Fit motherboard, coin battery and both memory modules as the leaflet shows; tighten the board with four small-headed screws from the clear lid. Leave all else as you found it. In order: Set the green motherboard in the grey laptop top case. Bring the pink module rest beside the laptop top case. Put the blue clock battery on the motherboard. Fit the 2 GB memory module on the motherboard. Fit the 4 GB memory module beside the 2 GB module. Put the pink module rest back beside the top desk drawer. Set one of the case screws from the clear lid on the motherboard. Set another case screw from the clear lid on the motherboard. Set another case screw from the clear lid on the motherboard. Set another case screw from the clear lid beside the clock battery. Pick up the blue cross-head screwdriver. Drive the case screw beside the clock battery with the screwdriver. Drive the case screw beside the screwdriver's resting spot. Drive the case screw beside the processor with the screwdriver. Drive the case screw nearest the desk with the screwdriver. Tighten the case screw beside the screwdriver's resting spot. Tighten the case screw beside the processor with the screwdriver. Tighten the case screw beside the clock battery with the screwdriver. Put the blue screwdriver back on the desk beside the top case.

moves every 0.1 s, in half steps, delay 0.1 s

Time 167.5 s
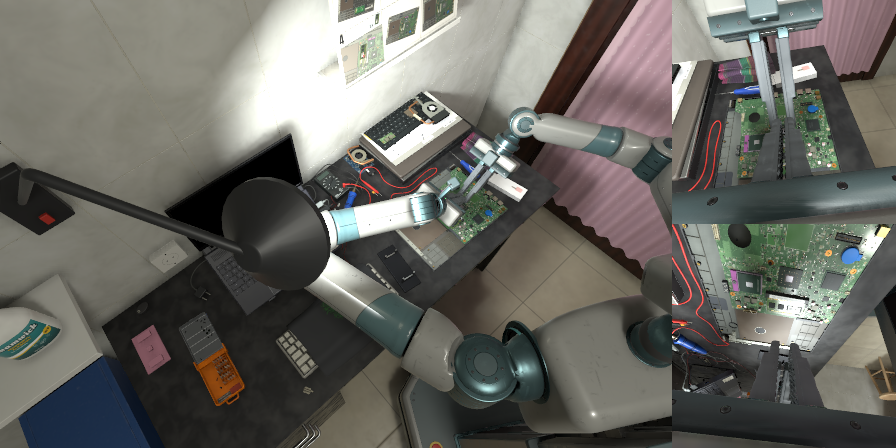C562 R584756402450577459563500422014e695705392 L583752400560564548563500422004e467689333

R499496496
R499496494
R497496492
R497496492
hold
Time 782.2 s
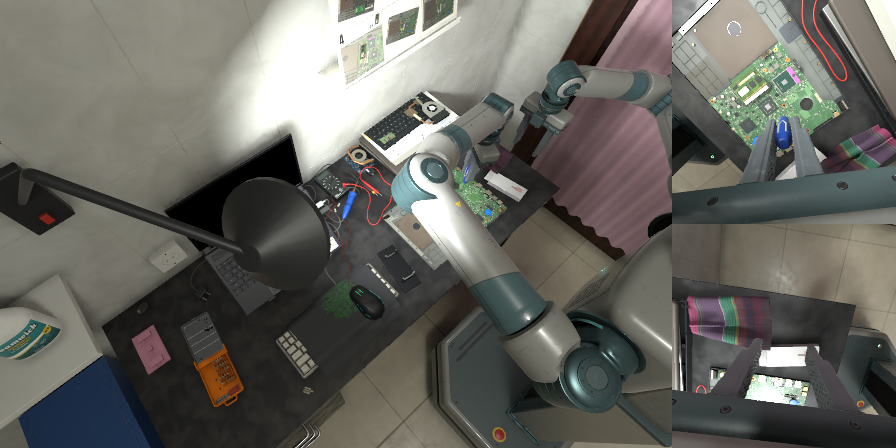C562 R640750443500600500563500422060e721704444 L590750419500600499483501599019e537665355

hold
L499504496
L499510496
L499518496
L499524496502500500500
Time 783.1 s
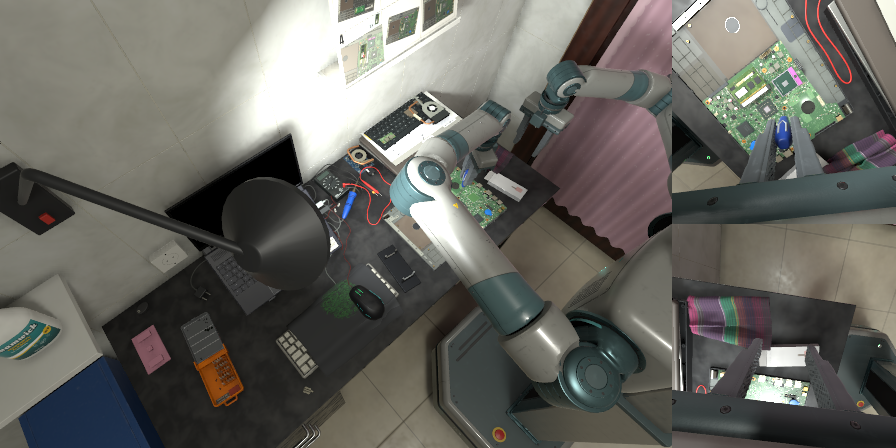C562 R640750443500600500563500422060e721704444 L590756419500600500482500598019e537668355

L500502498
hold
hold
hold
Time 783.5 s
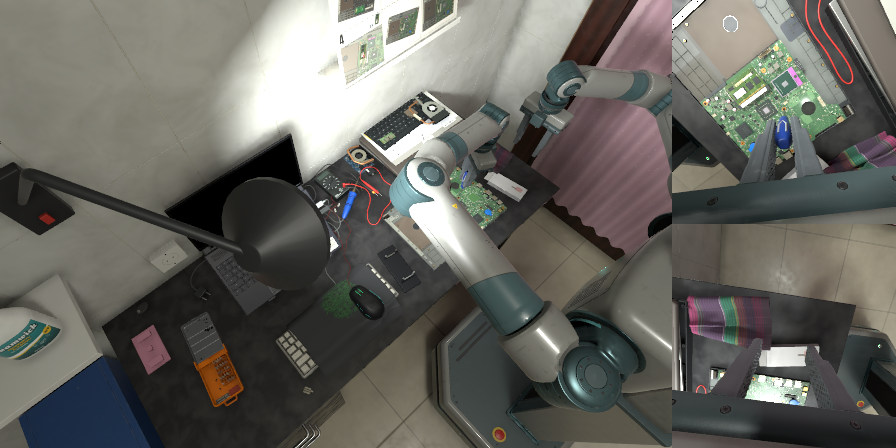C562 R640750443500600500563500422060e721704444 L590757419500600500482500598019e537669356

L500500498
L500502498
hold
hold
L499500496
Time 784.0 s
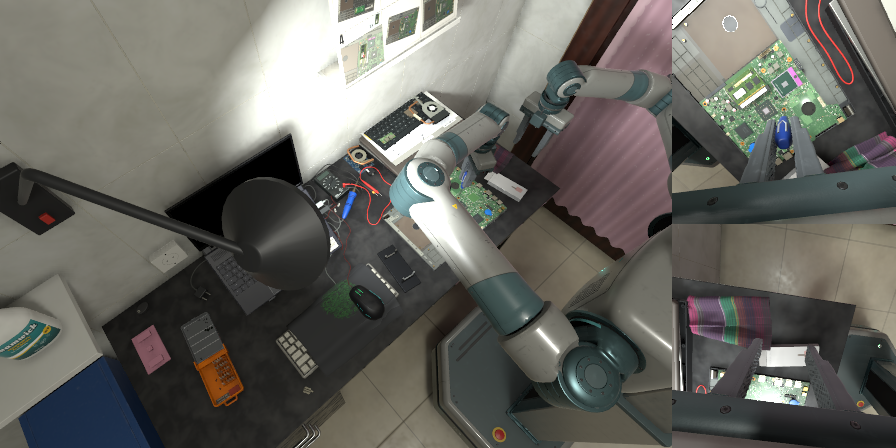C562 R640750443500600500563500422060e721704444 L590758419500600500482500598019e537669356

hold
hold
hold
L499502496500508500500
L500502498500546500500e503508504
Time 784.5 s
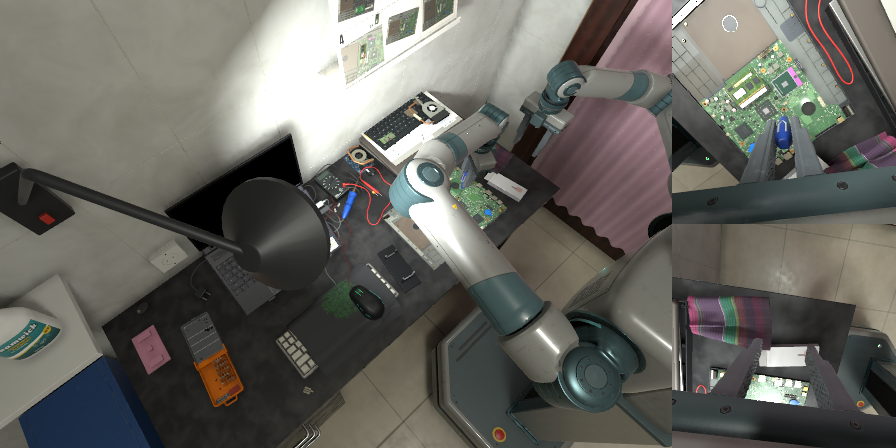C562 R640750443500600500563500422060e721704444 L590758419500600500482500598019e536669355

L500504498500590500500
L500502498500622500500
L500502498500634500500e501524506
L500502498500636500500
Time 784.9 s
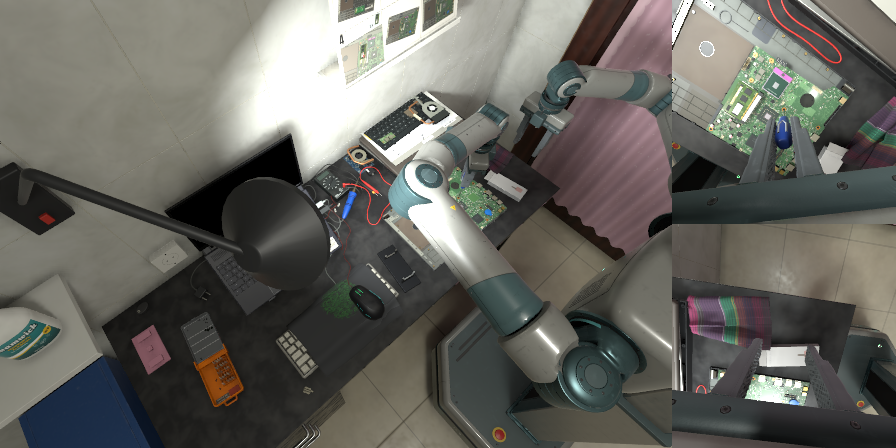C562 R640750443500600500563500422060e721704444 L590758419500600501526499597019e536671355

L500502498498636500500
L502502498500636500500e503522506
L502502498500636500500
L502502498500636500500
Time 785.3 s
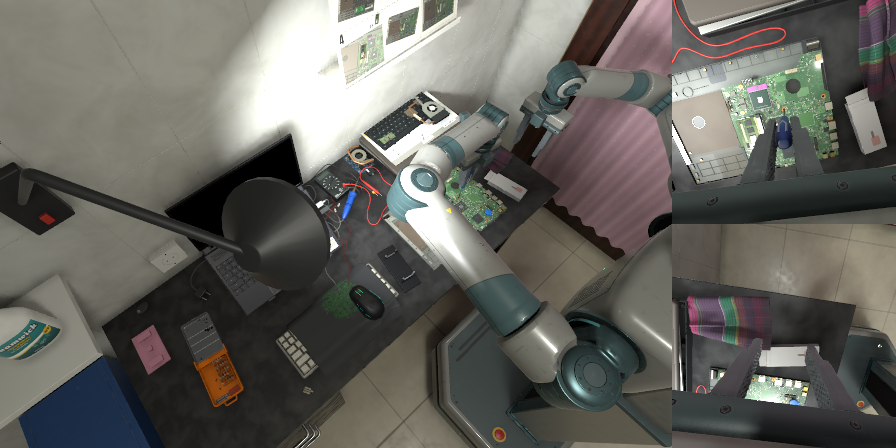C562 R640750443500600500563500422060e721704444 L590758419501600500589499545019e535674355

L502502498500636500500e503518504
L501502496500636500500
L501502496500636500500
L501502496500636502500e505516505
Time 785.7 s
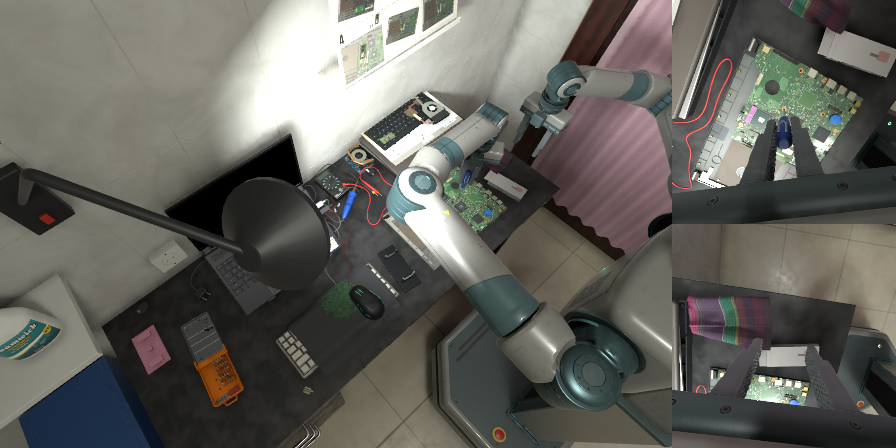C562 R640750443500600500563500422060e721704444 L591758419501600500593499463019e535677356

L501502496500638500500
L501502494500638500500e505510505
L499502494500636500500
L499502494500636500500
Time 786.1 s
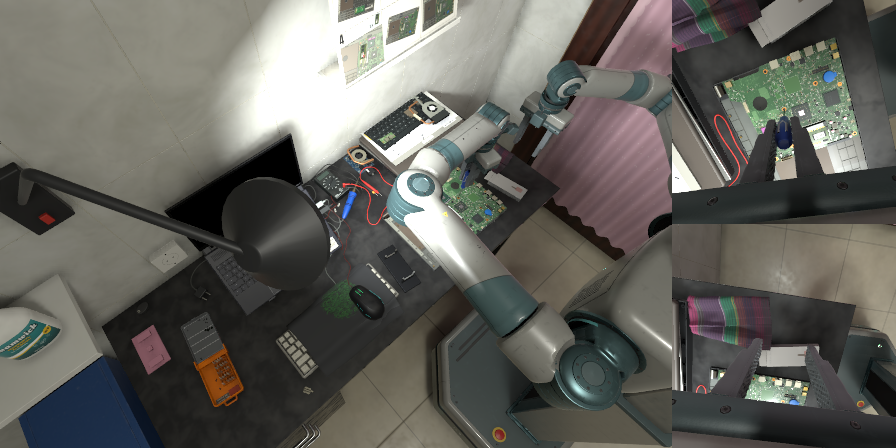C562 R640750443500600500563500422060e721704444 L591758419501600500534500406019e535679356

L499502494500636500500e500512500
L499502494500636500500
L499502494500636500500
L497502494500636500500e503510504
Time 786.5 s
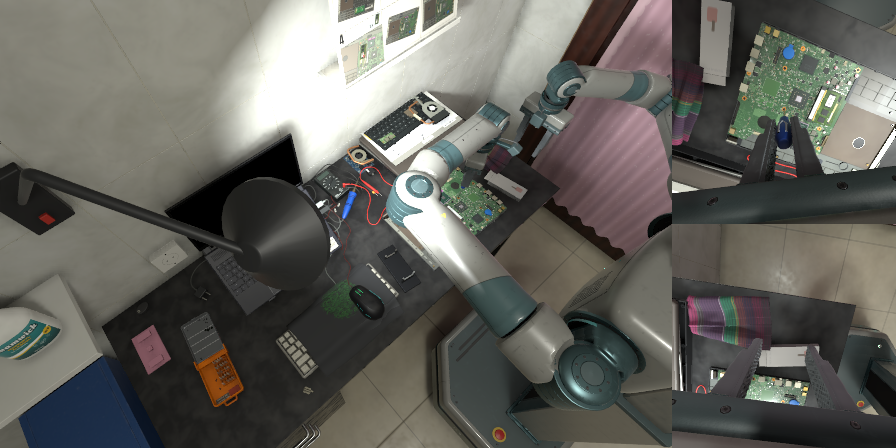C562 R640750443500600500563500422060e721705444 L591758419500600500452500412019e534680356

L497502494500636500500
L497502494500636500500
L497502496500636500500e500508500
L495502497500634500500
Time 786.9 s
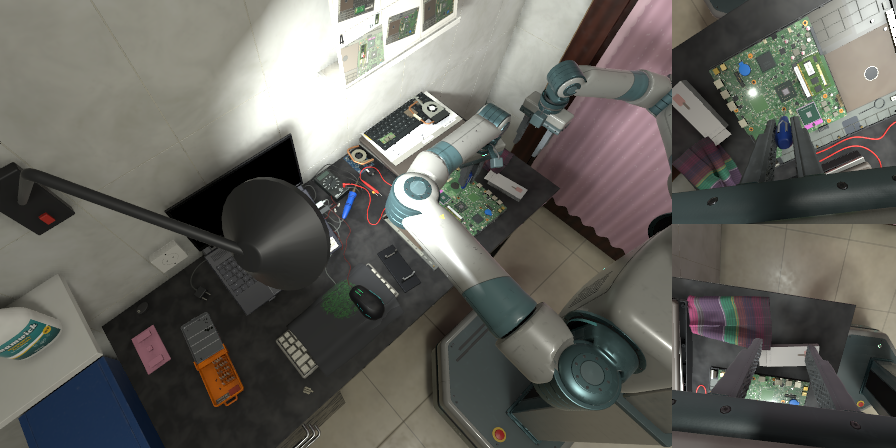C562 R640750443500600500563500422060e721704444 L591758418500600500403500477019e534681355

L497502496498600500500
hold
hold
L497502496500504500500
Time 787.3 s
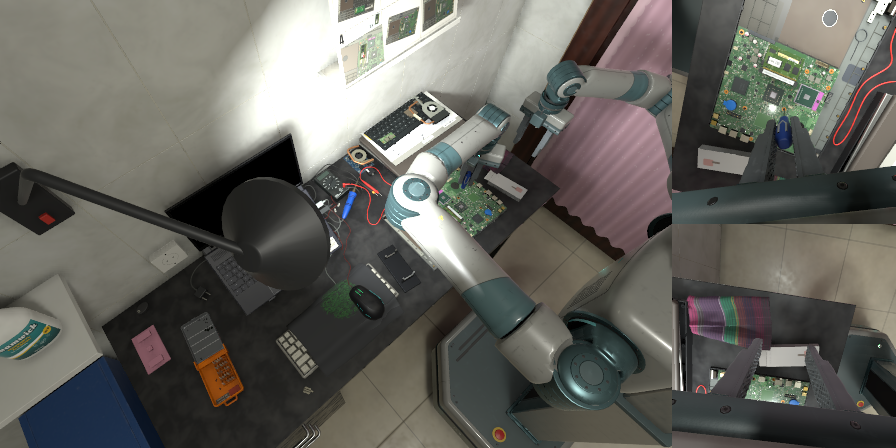C562 R640750443500600500563500422060e721705444 L591758418500600500408500539019e534682355

hold
hold
L499498496
L500494498498498502500
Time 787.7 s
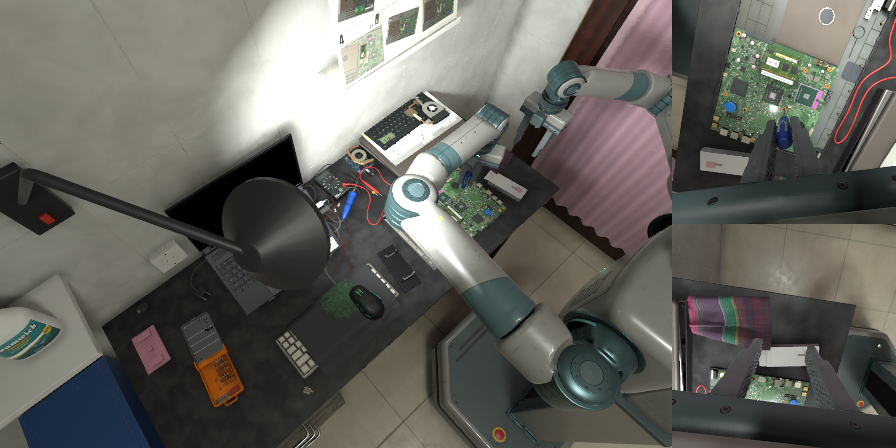C562 R640750443500600500563500422060e721705444 L591758418500600500409500541019e533682355

L500492498498462502500
L502492498500418500500e507490505
L502494498502382500500
L502496498502370500500
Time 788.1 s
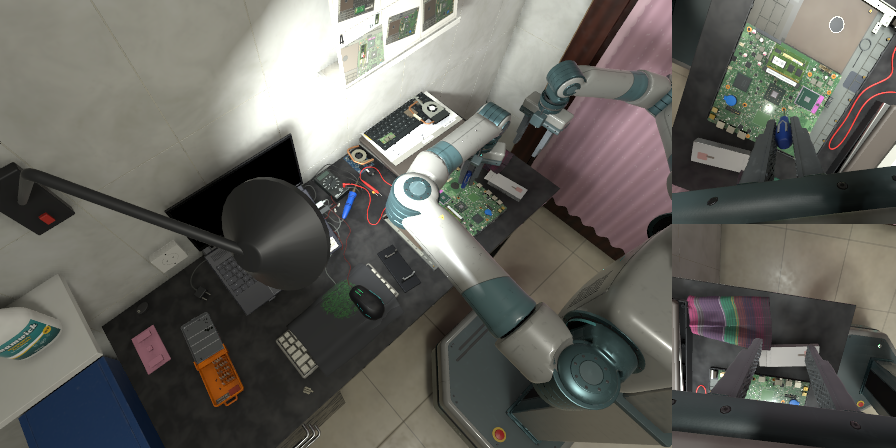C562 R640750443500600500563500422060e721705444 L591757418499600499402500520019e534681356

L502496498500366500500e505498503
L502498498500366500500
L502498500500366500500e509492507
L502498500500366502500
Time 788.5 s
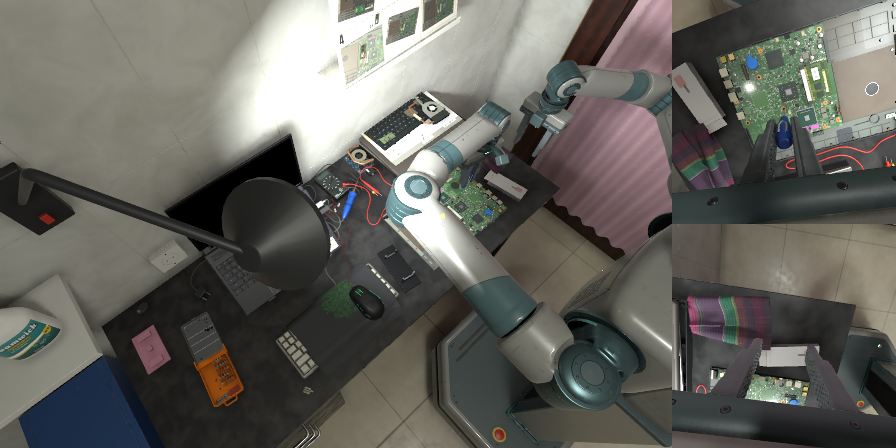C562 R639750443500600500563500422060e721704444 L591757419500600500418500442019e534680356

L500496500500366502500
L500498498500366500500e507492505
L500498498500366500500
L500498498500366500500
